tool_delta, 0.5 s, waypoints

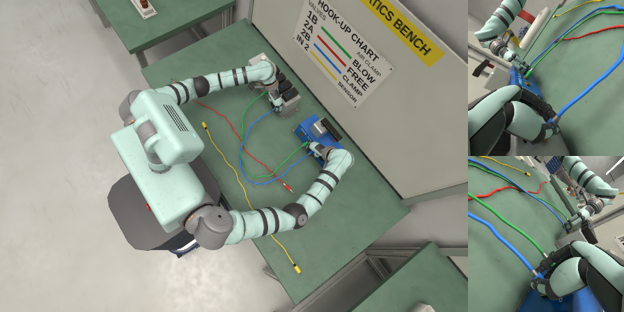R 389 1117 406, 6 99 11, -60 -5 80, 8, tips 17 27 105, 20 48 106, 2 47 105. L 238 1117 622, 13 99 3, -57 5 82, 8, tips 13 -29 104, 20 -48 105, 9 -50 105. Base. Camera 1183, 4 95 32, 100 -4 0

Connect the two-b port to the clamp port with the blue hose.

R502500500500500500507t500496499i500504500m499504500 L501500500500500500506t500504500i500496500m500497500 B500500500
